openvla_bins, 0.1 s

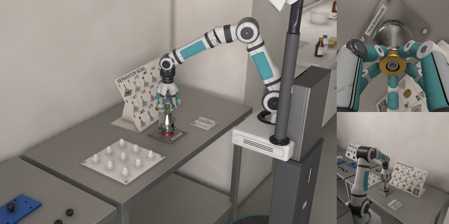R -4 -15 2285, 0 90 44, -60 -35 71, 36, tips 0 -26 146, 24 -7 146, 15 21 145, -15 22 145, -25 -7 146. Base. Camera 2007, 1 -90 -44

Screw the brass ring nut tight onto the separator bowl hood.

128 128 128 128 164 146 35 128 128 128 128 128 128 128 128 128 128 128 128 128 128 128 128 128 128
